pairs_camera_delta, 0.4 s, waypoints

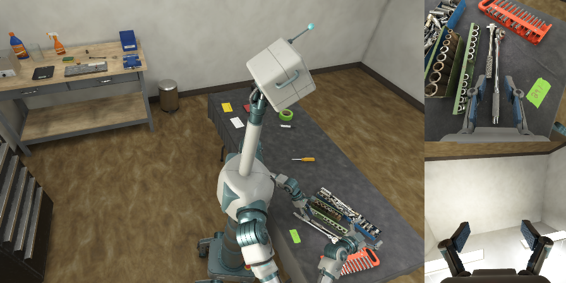R 671 381 1103, 87 -26 42, -48 -67 57, 96. L 560 428 1501, 54 82 18, -64 54 -55, 38. Base. Camera 1427, 1 -71 -71

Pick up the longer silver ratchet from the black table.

R: position x=+2 y=+8 z=+23 rotation rx=+11.9 ry=-6.0 rz=+16.4 | L: position x=-9 y=+37 z=+28 rotation rx=+0.0 ry=-0.1 rz=+0.1 grip=-14
